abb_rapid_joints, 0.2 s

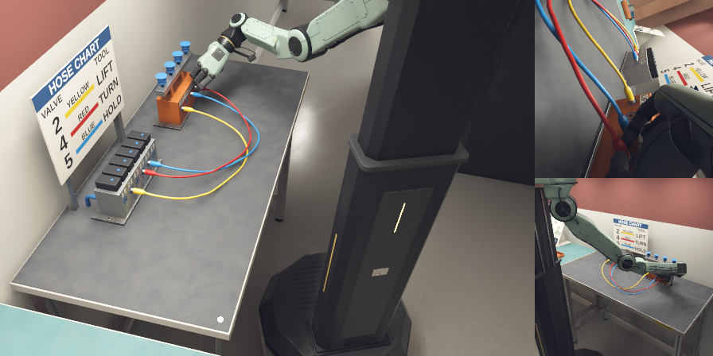R joints -27 39 43 58 -91 -142, 529 450 58, 8 59 -80, -90 39 19, 2, tips 27 41 128, 25 70 132, 8 54 76, -14 52 67. Torso joints 744. Base. Camera -889 510 976, 71 -16 -69, -18 -98 5
MoveAbsJ [-27.1,38.8,42.9,57.6,-91.5,-142.3], vmax, fine, tool0;
g_MoveTo 1.8;
Set_thumb [27.2,40.8,128.4];
Set_index [25.0,69.6,131.6];
Set_middle [8.3,53.7,75.7];
Set_ring [-14.2,51.9,67.2];
Set_torso [744.4];
Set_base [0.0,0.0,0.0];

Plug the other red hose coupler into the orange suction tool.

MoveAbsJ [-26.8,37.0,48.1,57.8,-93.4,-139.6], vmax, fine, tool0;
g_MoveTo 3.5;
Set_thumb [27.2,38.8,128.4];
Set_index [24.0,70.6,131.6];
Set_middle [8.3,54.2,75.3];
Set_ring [-14.2,51.8,67.3];
